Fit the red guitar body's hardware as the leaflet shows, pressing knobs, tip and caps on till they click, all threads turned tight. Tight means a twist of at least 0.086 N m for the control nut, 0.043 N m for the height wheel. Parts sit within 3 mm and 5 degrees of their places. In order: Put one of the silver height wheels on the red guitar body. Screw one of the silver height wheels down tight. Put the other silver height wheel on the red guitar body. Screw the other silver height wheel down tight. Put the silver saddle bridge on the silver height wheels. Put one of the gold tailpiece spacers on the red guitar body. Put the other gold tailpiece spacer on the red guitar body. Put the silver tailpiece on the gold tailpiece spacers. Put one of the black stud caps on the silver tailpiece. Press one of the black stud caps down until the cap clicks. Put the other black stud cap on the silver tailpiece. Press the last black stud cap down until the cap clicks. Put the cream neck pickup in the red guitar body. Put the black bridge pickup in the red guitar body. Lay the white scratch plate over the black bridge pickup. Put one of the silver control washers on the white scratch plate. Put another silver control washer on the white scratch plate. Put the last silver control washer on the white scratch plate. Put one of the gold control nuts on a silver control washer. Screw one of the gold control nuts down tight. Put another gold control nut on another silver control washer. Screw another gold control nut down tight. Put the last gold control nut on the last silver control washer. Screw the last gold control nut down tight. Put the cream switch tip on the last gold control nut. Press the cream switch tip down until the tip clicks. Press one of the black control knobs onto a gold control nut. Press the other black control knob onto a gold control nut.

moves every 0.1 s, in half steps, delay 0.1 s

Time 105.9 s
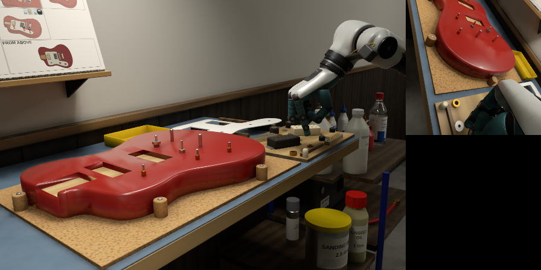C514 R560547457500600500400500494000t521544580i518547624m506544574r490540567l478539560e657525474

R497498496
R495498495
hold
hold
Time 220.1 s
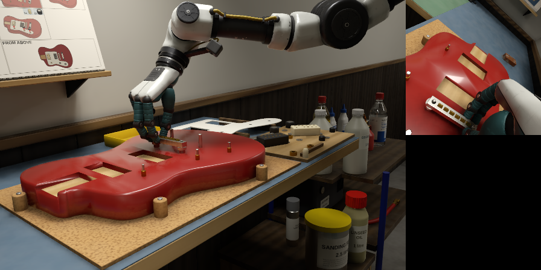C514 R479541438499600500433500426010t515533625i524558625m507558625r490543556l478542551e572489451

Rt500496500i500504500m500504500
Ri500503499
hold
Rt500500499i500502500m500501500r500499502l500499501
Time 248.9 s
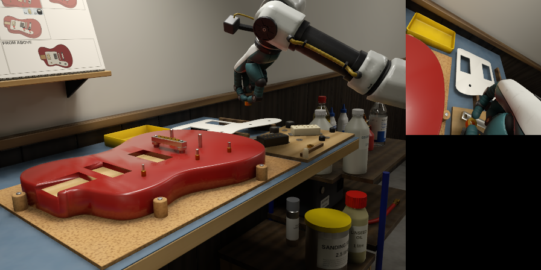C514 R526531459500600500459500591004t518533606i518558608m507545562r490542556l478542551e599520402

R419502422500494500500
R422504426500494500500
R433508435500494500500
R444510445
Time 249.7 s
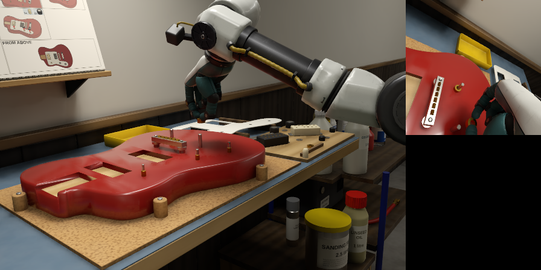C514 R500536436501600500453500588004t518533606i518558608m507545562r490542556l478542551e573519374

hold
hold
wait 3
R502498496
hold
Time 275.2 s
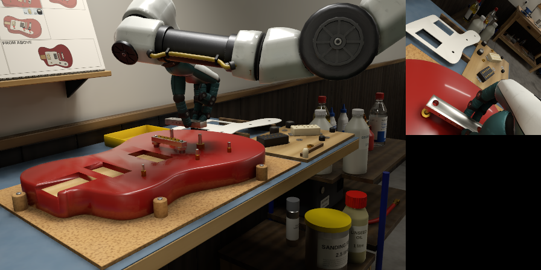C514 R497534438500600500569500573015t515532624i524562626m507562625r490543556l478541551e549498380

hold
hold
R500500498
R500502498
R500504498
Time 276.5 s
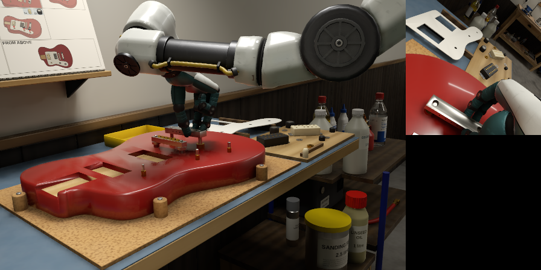C514 R497539438500600500569500573015t515532624i524562626m507562625r490543556l478541551e549499380

R502508496
R502508498
R500508498
R500508498
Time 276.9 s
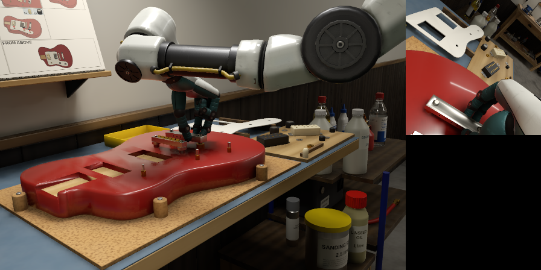C514 R497542438500600500569500573015t515532624i524561626m507562625r490543556l478541551e549499380

R500504496
R502502496
hold
Rm499491496
hold
R500496498500500500500
hold
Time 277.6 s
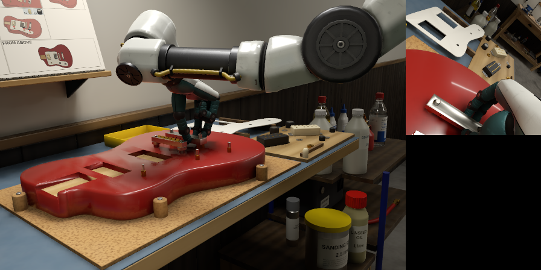C514 R497542438500600500569500573015t515532624i524561626m506562625r490543556l478541551e549499380

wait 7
Rt502509498i499495499m500496499
Rt499500500i500499500m500499500
Rt500498500i500502500m500502500
Rt500498500i500503500m500503500
hold
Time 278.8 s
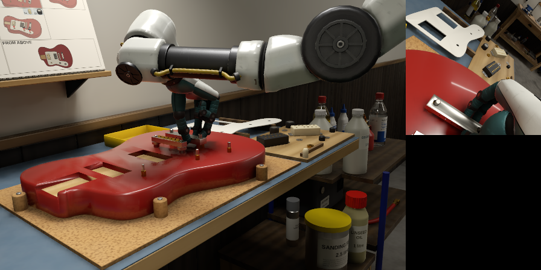C514 R497542438500600500569500573018t515530625i524562626m506563625r490543556l478541551e549499380

Rm500501500
Ri500501500m500499500
Rm500499500r500499502l501498503
R502494496r500498506l500498505
R502488496i500500499r500499504l500499504
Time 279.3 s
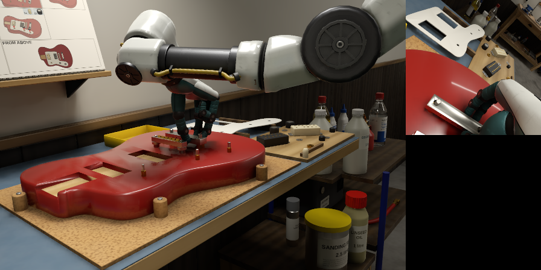C514 R496542438500600500569500573021t515529625i524565626m506564625r490543556l478541551e549499380

R502478496m500501500l500500502
R502466498500498500500r500500502l501500502
R502462498500494500500
R502468498500490500500r500500502
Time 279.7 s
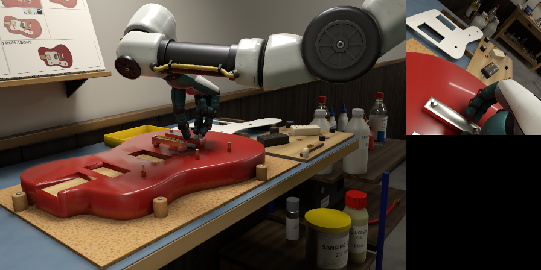C514 R497538438500600500568500573021t515529625i524565625m506565625r490541562l479539556e549499380

R508478501500484500500r500500502l500500502
R513482506500480498500r500500502
R519482510500482498500r500500502l500500502
R519486510500484500500
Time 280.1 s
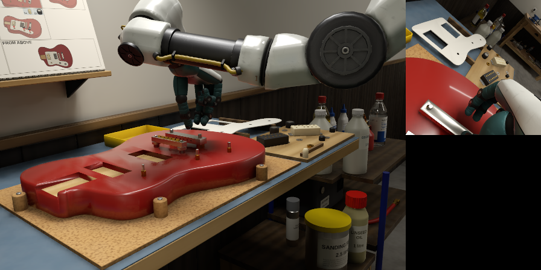C514 R499534439500600500559500581021t515529625i524565625m506565625r490541564l478539558e552503379

R525488513502486500500r500499501
R530488518502484500500r500499501
R541486525500482500500
R551488530500478500500
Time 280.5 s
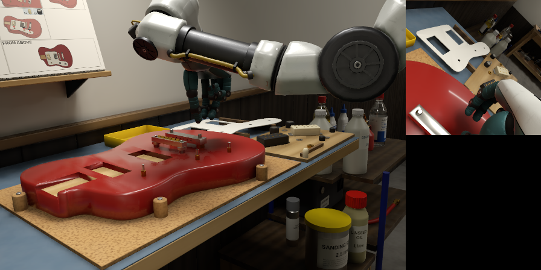C514 R504532443500600500549500587021t515529625i524565625m506565625r490540566l478539559e558508381

R564490540500476500500
R577490550500474500500
R588490557500474500500
R593492560500478500500
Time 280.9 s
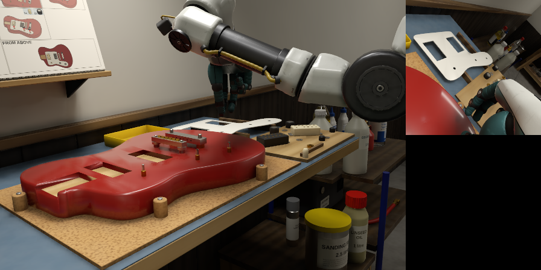C514 R518530452500600500533500594021t515529625i524565625m506565625r490540566l478539559e572516388

R595494562
R595496562500500500500
R593496562500506500500
R593496562502508500500
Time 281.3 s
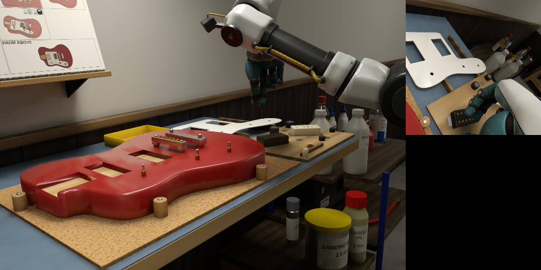C514 R538530465500600500527501596021t515529625i524565625m506565625r490540566l478539559e593518403

R589494559502508498500
R582496552500508498500
R569496545500508500500
R550496532500506500500
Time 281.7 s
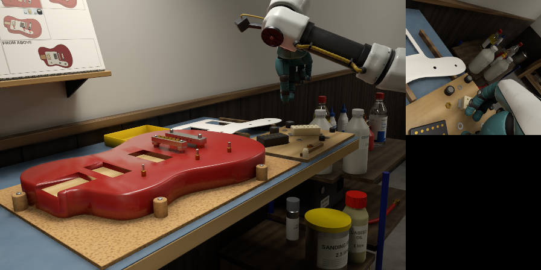C514 R556530477500600500533500595021t515529625i524565625m506565625r490540566l478539559e614511417

R539496525500510500500
R534498522500516500500
R537502525500522500500
R543504527500526500500
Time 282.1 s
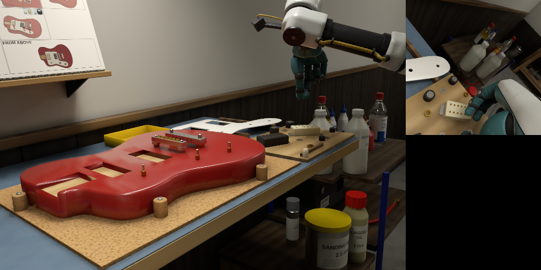C514 R563530483500600500539500592021t515529625i524565625m506565625r490540566l478539559e621506421

R549506530500528500500
R548508532500530500500
R545508530500528500500
R541512527500528498500
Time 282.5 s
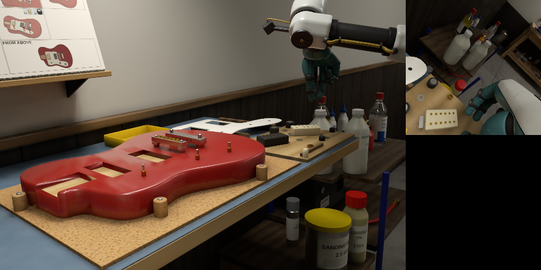C514 R574532490499600500558501581021t515529625i524565625m506565625r490540566l478539559e627499427

R537514525502526498500
R536518522502526500500
R532520520500524500500
R528524516500522500500
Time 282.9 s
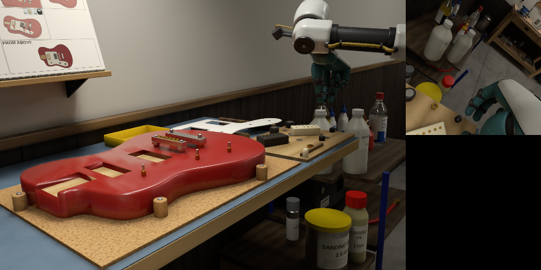C514 R582536495500600500573500569021t515529625i524565625m506565625r490540566l478539559e627498428

R523528513500520500500
R519530510500520498500
R513532508500520498500
R508534503500520500500
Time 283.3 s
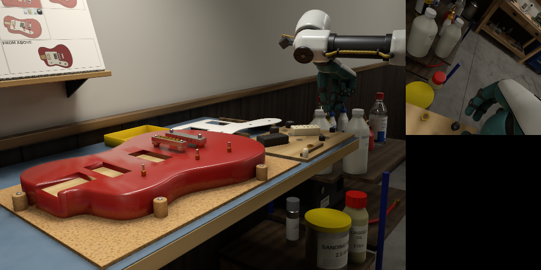C514 R587543498500600500582500557021t515529625i524565625m506565625r490540566l478539559e623501426

R504530500502516500500
R502522500502512500500
R502510498
R500502498500504500500
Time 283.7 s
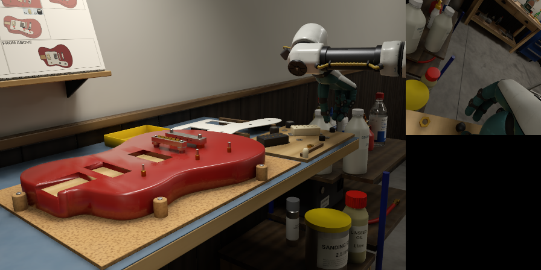C514 R587549499500600500588500548021t515529625i524565625m506565625r490540566l478539559e619503425

hold
hold
hold
R500498496500496500500
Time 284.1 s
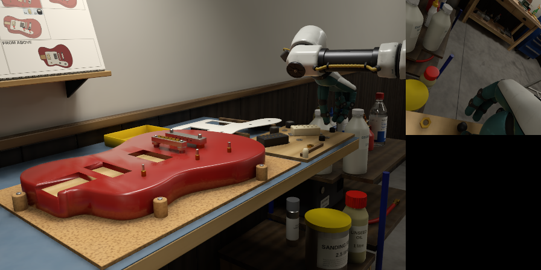C514 R587549499500600500588500547021t515529625i524565625m506565625r490540566l478539559e618503425

R500500496500492500500
R500502496500490500500
R499502496500488500500
R499504496500490500500
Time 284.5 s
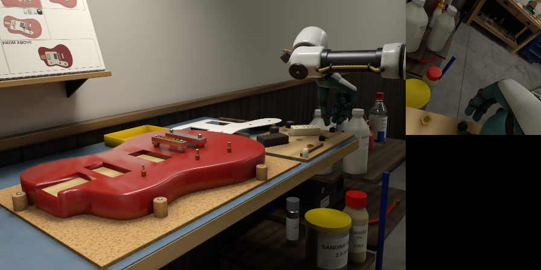C514 R587550499500600500585500553021t515529625i524565625m506565625r490540566l478539559e621503424

R500506498
R500506498502498500500
R500506498
R499506496
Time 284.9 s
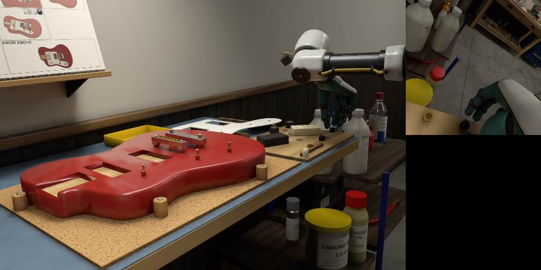C514 R587552499500600500583500555021t515529625i524565625m506565625r490540566l478539559e621504424

R500508496
R500508498
R500506498
R498506498
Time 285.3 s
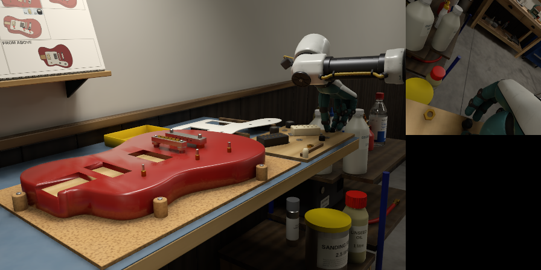C514 R587554499500600500583500555021t515529625i524565625m506565625r490540566l478539559e620505423

R500506498
R500496498
hold
hold
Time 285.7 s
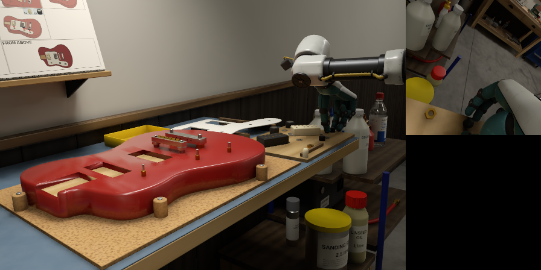C514 R587555499500600500583500555021t515529625i524565625m506565625r490540566l478539559e620505423

hold
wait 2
Rt500503499i500498500m500498500
Rt500506500i500496500m500495500
hold
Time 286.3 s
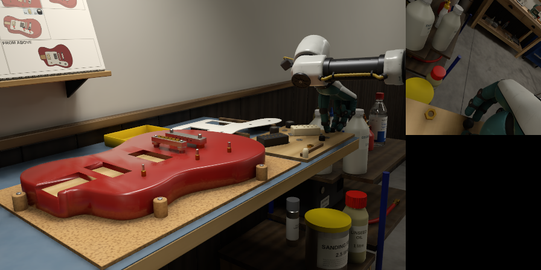C514 R587555499500600500583500555017t515531624i524563625m506563625r490540566l478539559e620505423

Rt500504500i499496500m500495500
Rt500505500i499496500m500495500
Rt500505500i500496500m500495500
Rt500502499i500499500m500499499
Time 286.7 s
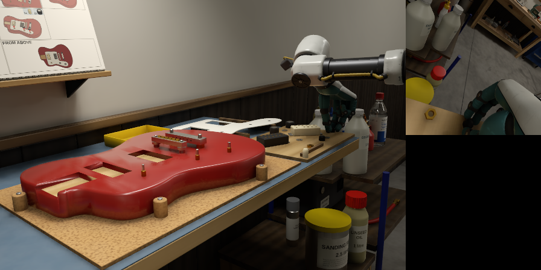C514 R587555499500600500583500555009t515535625i524560626m506558626r490540566l478539559e620505423

Rt501507497i499498499m500498498r500500499
Rt501512495i499496498m500496497r500500497l501500497
Rt501513496i499494498m499494498
Rm499494498r500500497
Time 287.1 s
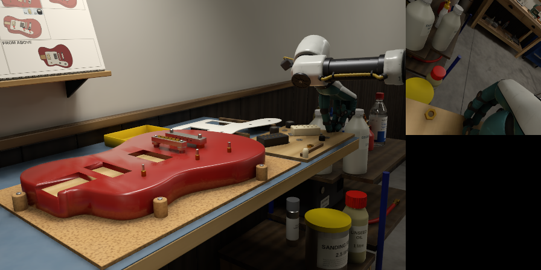C514 R587555499500600500583500555007t515537624i524560625m506558625r490540563l479539557e620505423

Rr500500497l501500498
Rl500500498
Rr500500497l500500498
Rl500500498
Rr500501497l500501498
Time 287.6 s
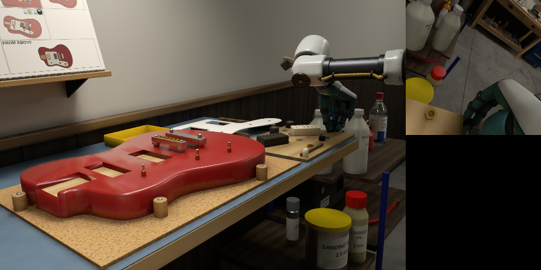C514 R587555499500600500583500555006t515537624i524560625m506557625r490540559l479539554e620505423

R500494498
R500486498
R500474498r500501499l500501499
R498458498
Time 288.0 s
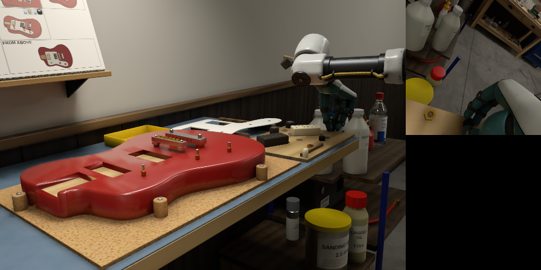C514 R587553499500600501583500555006t515537624i524560625m506557625r490541557l478541552e621504423

R499448496498498500500
R494446497500496500500t500510496i499493497r499501499l500501499
R490452497500494500500
R484456496500494500500
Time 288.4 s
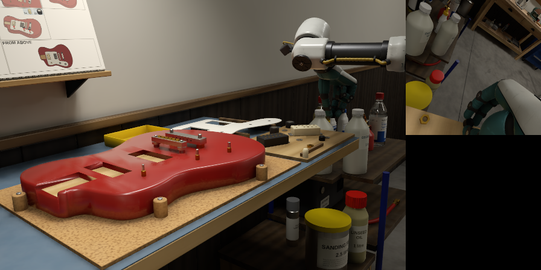C514 R586543498500600500582500557006t515537624i524559625m506557625r490542556l478542551e624500426

R476458495500494500500
R471462492500494500500
R465464492500494500500
R459468491500492500500
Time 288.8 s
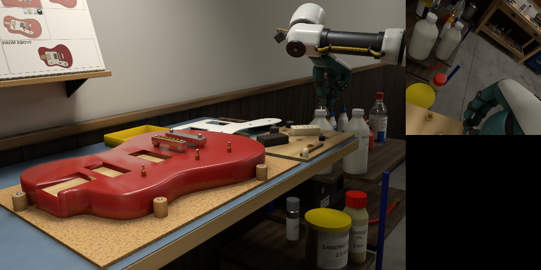C514 R581535498500600500579500561006t514537624i524558624m506557625r490542556l478542551e620500427

R453470490500492500500
R445474489500492500500
R439478489500492500500
R435480486500492498500
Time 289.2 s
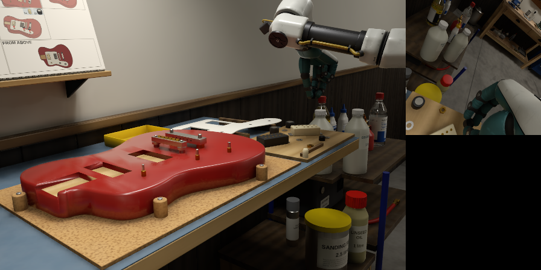C514 R570530496500600500576500565006t514537624i524558624m506557625r490542556l478542551e608503425

R430482483500490500500
R424486481500488500500t502511497i498495499
R418490478500488500500
R413494473500488500500
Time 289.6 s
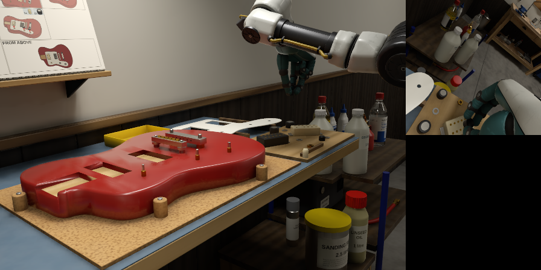C514 R554528493500600500570500571007t515537624i523559625m506557625r490542556l478542551e591504420

R407494467502486500500
R402496460502486500500
R397496453500484500500
R398496447500484500500
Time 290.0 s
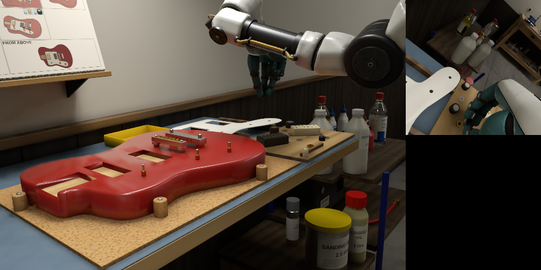C514 R534528486501600500563500578007t515537624i523560625m506557625r490542556l478542551e573503412

R400496441502484502500
R403498436502484502500
R408498430500484500500
R410498427500484500500
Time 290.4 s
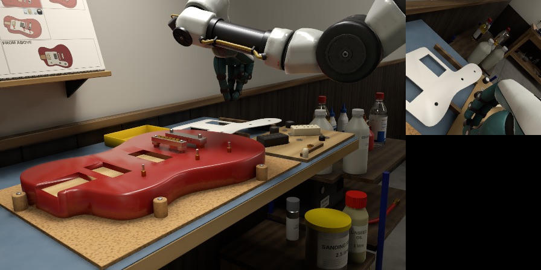C514 R513528474501600500553500585007t515537624i523560625m506557625r490542556l478542551e560500402

R413500423500484502500
R417502421500484502500
R425504424500486500500
R434508431500488500500
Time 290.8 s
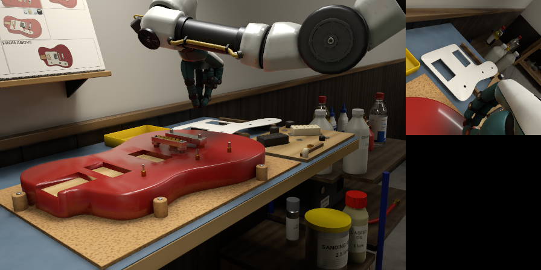C514 R495529458500600500544500590007t515537624i523560625m506557625r490542556l478542551e550496391

R445510441500490500500t500510497i499493498
R459512455500492502500
R472514466500492502500
R484514480
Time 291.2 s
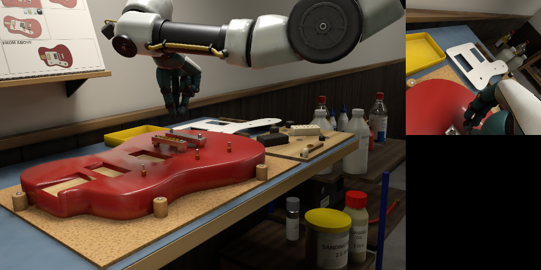C514 R486532449500600500538500593007t515536624i523559625m506557625r490542556l478542551e546493386

R495510489
R499504494
R500500496500498500500
hold
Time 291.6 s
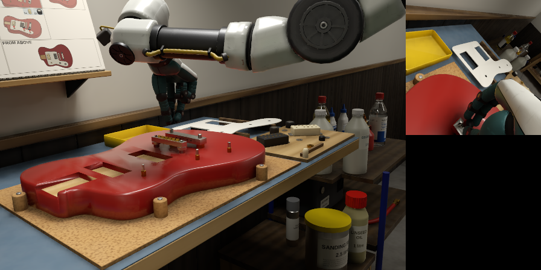C514 R485534448500600500537500593007t514536624i523559625m506557625r490542556l478542551e546493385

hold
hold
R502500498502500502500
R504502499504500502500
R504504499506500503500
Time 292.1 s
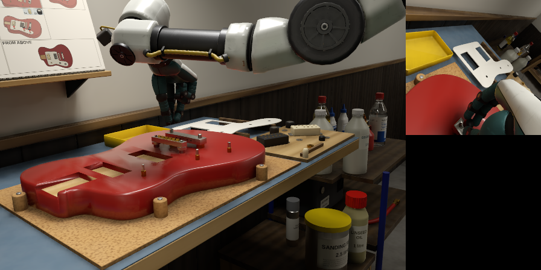C514 R485535448499600501537499593007t514536624i523559625m506557625r490542556l478542551e546494384

R502504498
R500506498502500502500
R500506498
R502506498
